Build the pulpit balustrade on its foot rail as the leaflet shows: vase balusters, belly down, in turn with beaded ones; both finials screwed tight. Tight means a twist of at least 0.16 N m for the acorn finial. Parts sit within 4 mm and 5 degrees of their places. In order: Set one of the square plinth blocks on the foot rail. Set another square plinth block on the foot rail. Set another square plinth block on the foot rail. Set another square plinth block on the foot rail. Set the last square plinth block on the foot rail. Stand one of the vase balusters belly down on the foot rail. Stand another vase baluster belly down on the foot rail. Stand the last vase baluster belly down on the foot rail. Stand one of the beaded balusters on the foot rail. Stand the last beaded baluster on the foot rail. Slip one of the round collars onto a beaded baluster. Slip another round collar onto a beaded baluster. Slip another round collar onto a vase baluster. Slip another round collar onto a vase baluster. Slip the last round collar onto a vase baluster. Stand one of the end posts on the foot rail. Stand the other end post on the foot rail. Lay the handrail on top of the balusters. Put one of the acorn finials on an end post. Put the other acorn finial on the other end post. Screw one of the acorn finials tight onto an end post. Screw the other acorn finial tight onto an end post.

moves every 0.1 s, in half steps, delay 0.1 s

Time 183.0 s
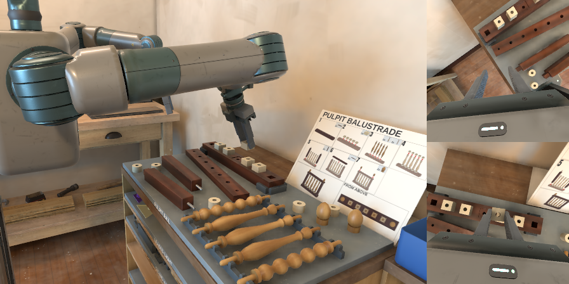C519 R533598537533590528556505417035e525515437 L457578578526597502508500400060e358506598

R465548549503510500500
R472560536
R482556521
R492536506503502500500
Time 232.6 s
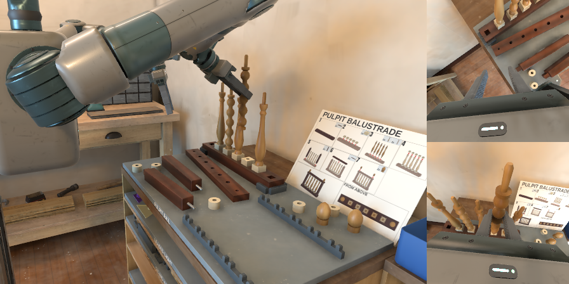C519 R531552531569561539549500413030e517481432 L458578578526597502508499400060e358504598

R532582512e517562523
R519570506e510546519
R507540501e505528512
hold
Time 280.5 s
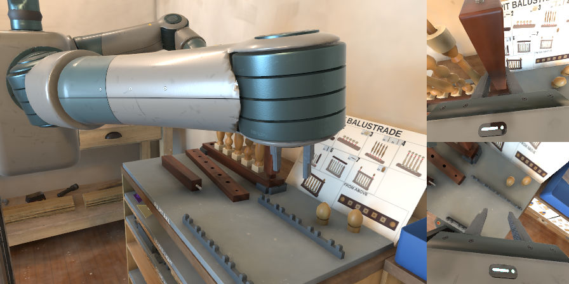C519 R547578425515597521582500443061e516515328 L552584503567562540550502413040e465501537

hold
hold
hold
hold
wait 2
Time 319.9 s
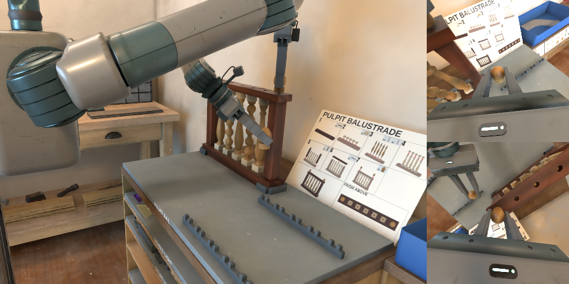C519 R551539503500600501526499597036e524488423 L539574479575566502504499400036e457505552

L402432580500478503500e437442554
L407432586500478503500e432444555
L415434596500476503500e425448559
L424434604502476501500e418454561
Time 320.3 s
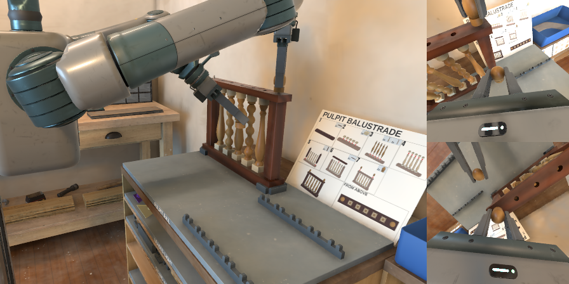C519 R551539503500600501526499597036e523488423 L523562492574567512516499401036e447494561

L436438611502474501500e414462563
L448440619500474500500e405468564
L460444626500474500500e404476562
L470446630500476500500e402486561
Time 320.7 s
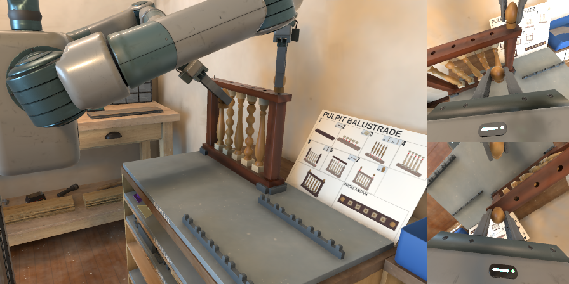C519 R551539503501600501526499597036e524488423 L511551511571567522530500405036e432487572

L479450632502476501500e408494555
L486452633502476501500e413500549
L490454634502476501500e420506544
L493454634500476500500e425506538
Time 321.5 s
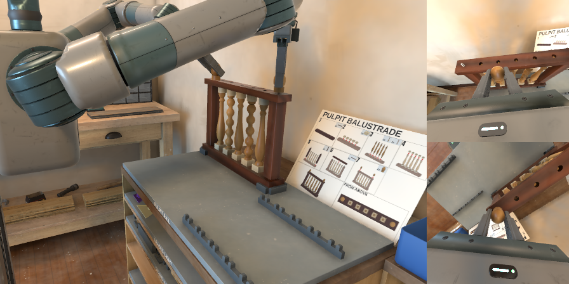C519 R551539503501600500526499597036e524488423 L505535557562568540555499417036e401485587

L493458631503478500500e460510516
L492464625502478501500e468510512
L494486605503480500500e480514511
L495508583501484498500
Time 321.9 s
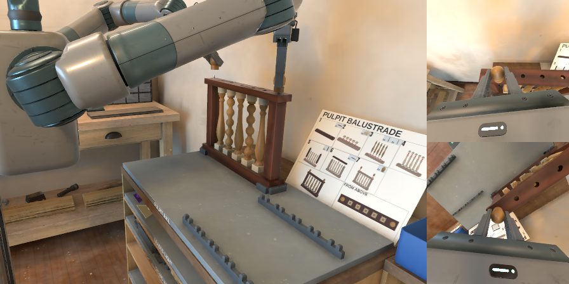C519 R551539503501600500526499597036e524488423 L504528580556568548565500424036e393487590

L497530550
L498540527
L498532509
hold
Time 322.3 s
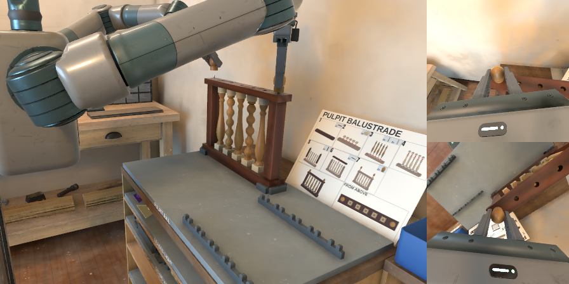C519 R551539503501600500526500597036e524488423 L503532592553567552571500429036e390490593

hold
L498498496500498500500
hold
hold
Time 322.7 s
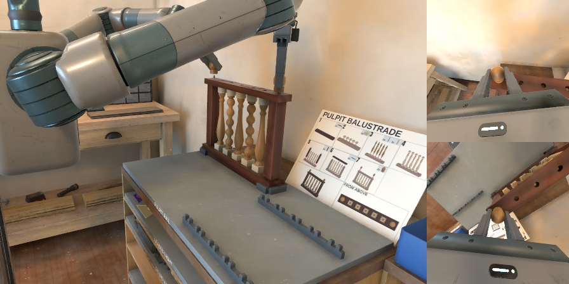C519 R551539503501600500526499597036e524488423 L503534593553567552571500429036e390492593

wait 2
L501496496
L501496493
L502496491
hold
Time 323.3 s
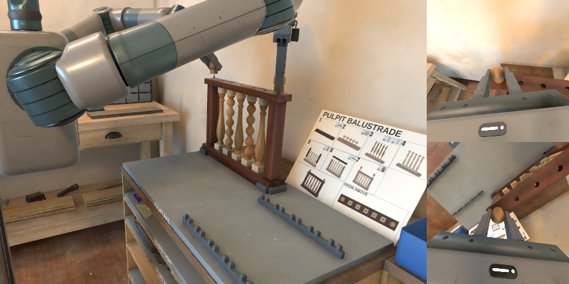C519 R551539503501600500526499597036e524488423 L503534593552567553571500430036e391492593

hold
hold
hold
L498502496
L500506497501500498500
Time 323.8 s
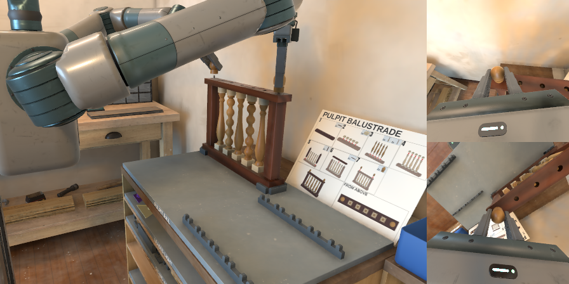C519 R551539503501600500526499597036e524488423 L503534592552567553571500430036e391492593

L500512497
L500514497
L500516497
L498516496
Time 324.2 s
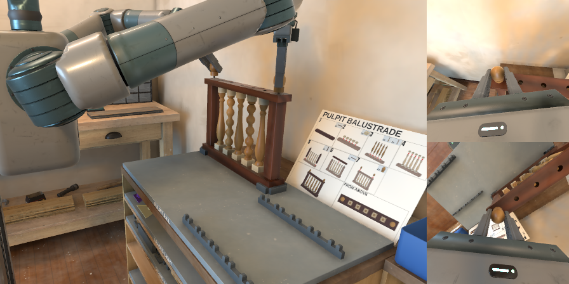C519 R551539503501600500526499597036e524488423 L503536592553566553571500430036e391493593

L498510496
hold
hold
L500502497500500500516
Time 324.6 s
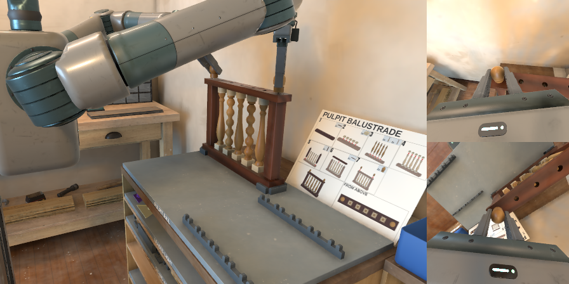C519 R551539503501600500526499597036e524488423 L503538592553566553571499430036e391494594

hold
hold
hold
L498496496499500502500
L498498496492500509500
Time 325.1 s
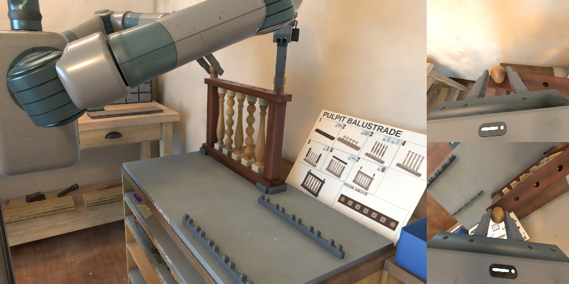C519 R551539503501600500526500597036e523488423 L503539592553566553571499430052e391494594

L498498496483500520500e516482490
L497500495470500532500
L494500492459500541500
L494500489454500547500
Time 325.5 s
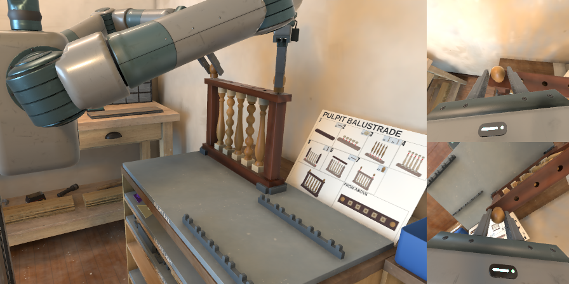C519 R551539503501600500526499597036e524488423 L503539592546575547571500430052e393492592

L494500489451500550500
L494500489451500550500
L492498488451500548500
L493496486459500539500
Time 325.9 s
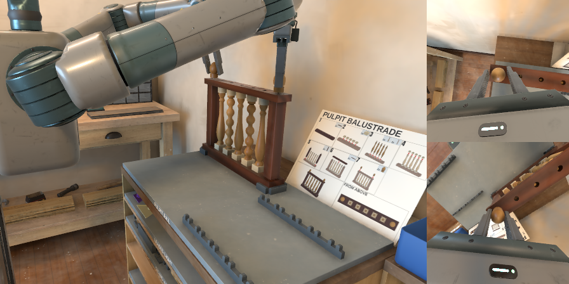C519 R551539503501600500526499597036e524488423 L502539591521595522571500430052e405489588

L495496488468494531500
L497498492480460517500
L497498495491422508500
L497498497499392502500e509488489
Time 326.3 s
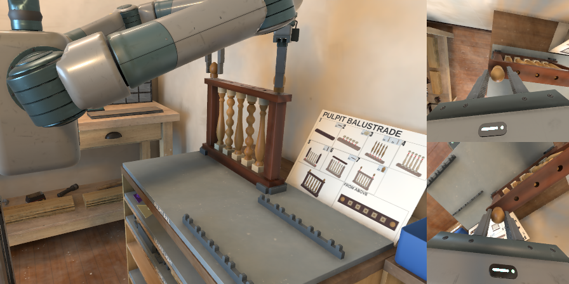C519 R551539503501600500526500597036e523488423 L501539590501600500576499435052e417490583

L497496497502382501500
L498496499502378501500
L500498497500378500500
L500498497501378498500
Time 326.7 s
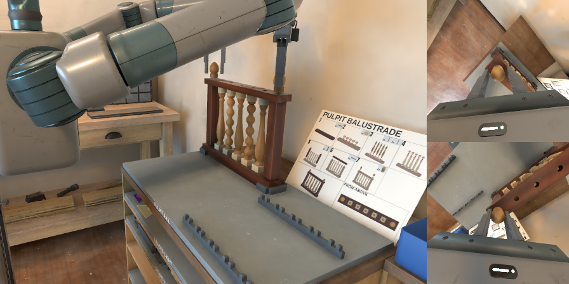C519 R551539503501600500526499597036e524488423 L501539590500600499600500496052e417487581

L497498497501378498500
L497498497500378500500
L498498496500386500480
L500498497500420500500
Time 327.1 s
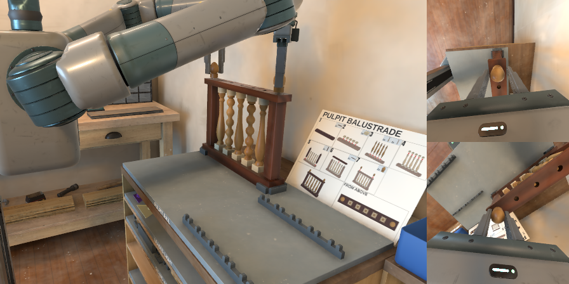C519 R551539503501600500526499597036e524488423 L501539590501600500577499564052e416485581

L500498497500458500500e513492490
hold
R497502497500506500500 L498498496500504500500
R497502497500542500500 L500498497500544500495
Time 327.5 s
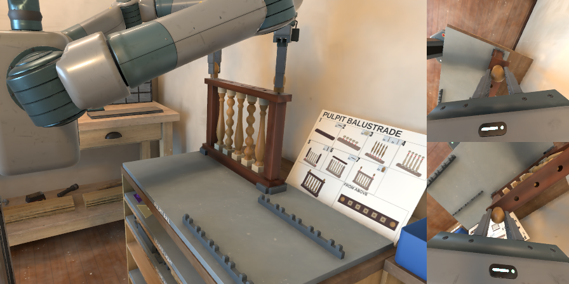C519 R551539503501600500526499597036e524488423 L501539590500600500550500587037e416484580

R498502499500584500500 L500500497500588500500
R500502497500614500500 L500500497500622500500
R500502497500626500500 L498500496500634500500
R498502496500628500500 L498500496500636500500
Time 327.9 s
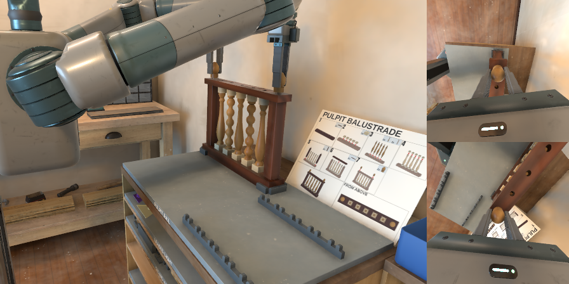C519 R551539503501600500553500585036e523487423 L501539590500600500574500567036e417485581

R498502496500630500500 L498500496500636500500
R498502496500630500500 L500500497500636500500
R498502496500630500500 L500500497500636500500
R498502496500630500500e490486512 L500500497500636500500e510512501
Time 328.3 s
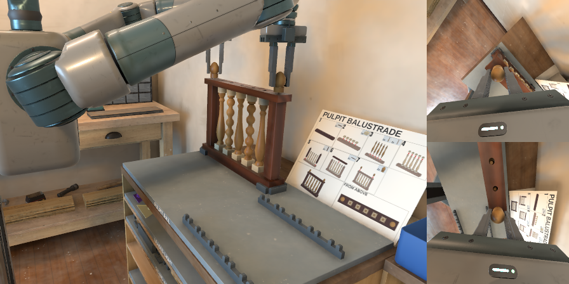C519 R551539503501600500599499516036e522485423 L501539590500600500598500482036e417488582

R498502496500630500500 L498500496501636498500
R498502496500630500500 L497500497501636498500
R498502496500630500500 L498500499500636500500
R500502497500630500500 L500500497500636500500
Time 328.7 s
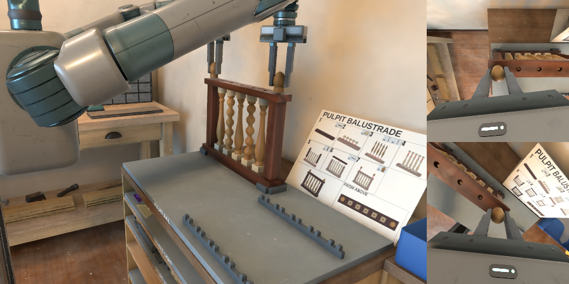C519 R551539503500600499582499442036e520481424 L501539590500600500554500416036e418490583

R500502497500630500500 L500500497500636500500
R498502496500630500500e487484512 L498500496500638500500
R498502496500630500500 L500500497500638500500
R498502496500630500500 L500500497501636498500
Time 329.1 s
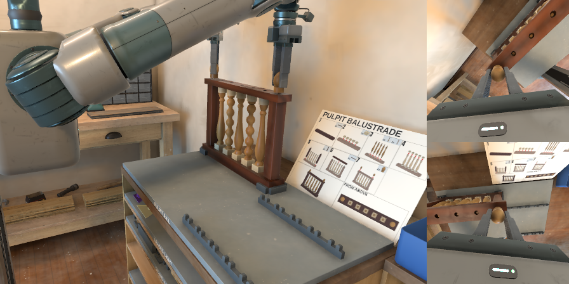C519 R551539503500600499518500402036e519478424 L501539590500600499475499403036e418493583

R498502496500630500500 L500500497501636498500e510508498
R498502496500630500500 L500500497501636498500
R498502496500630500500 L500500497503636500500
R500502497500630500500 L500500497503636500500
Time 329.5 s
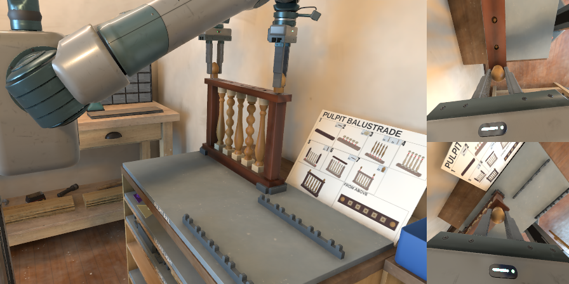C519 R551539503499600500445500417036e516475424 L501539590500600499412500452036e419494583

R500502497500622500500e483482517 L500500497500636500500
R500502497500586500500 L500500497500638500500
R498502496500546500500 L500500497500638500500
L500500497500638500500
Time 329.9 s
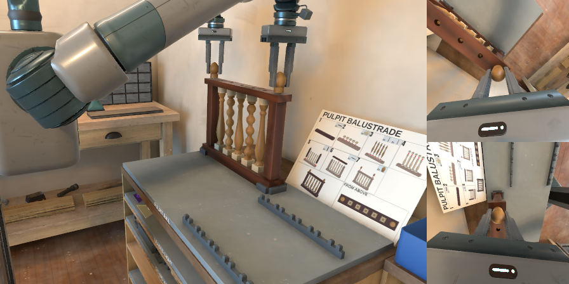C519 R551539503499600500404500472036e513471425 L501539590500600500405500531036e420496584

L500500497500628500500
L500500497500590500500
L500500497501548498500
hold
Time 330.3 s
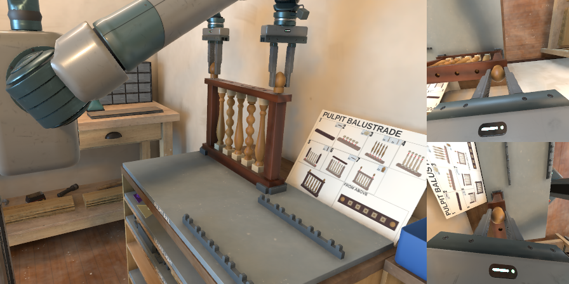C519 R551539503499600501402500479036e513470425 L501540590500600500451500587036e420498584

hold
L500500497500500500500
hold
hold
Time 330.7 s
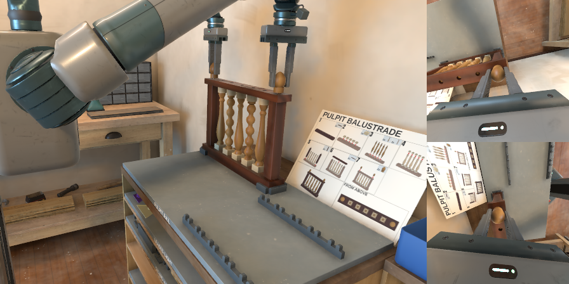C519 R551539503500600501402500479036e513470425 L501540590500600500458500591036e420498584

R500502497500500500511 L498500496500500500511
hold
hold
hold
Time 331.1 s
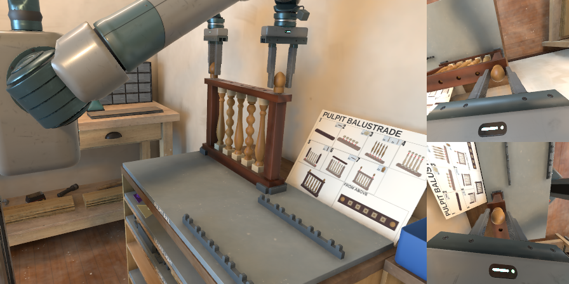C519 R551540503499600500402499479047e513471425 L501540590500600500458500591047e420498584

R495496496500494500500 L498496496500492500500
R495496496500458500500 L498496496500456500500e505482491
R498498496500416500500 L498498496500414500500e501472490
R500498497500384500500 L498498496500382500500
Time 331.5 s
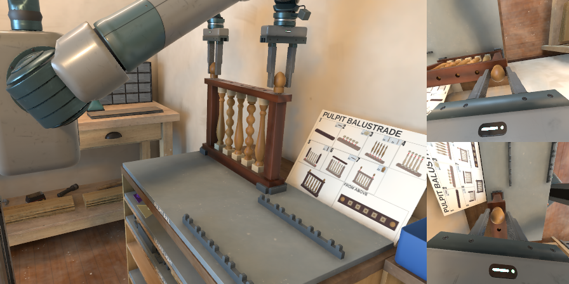C519 R551539503499600500406500466047e513471425 L501540590500600500446500584047e420497584

R501500496500374500500 L498498496500370500500
R500498497500372500500 L498496496500368500500
R498500496500370500500 L500496497500368500500e508490491
R497498497500370500500 L498498499500368500500
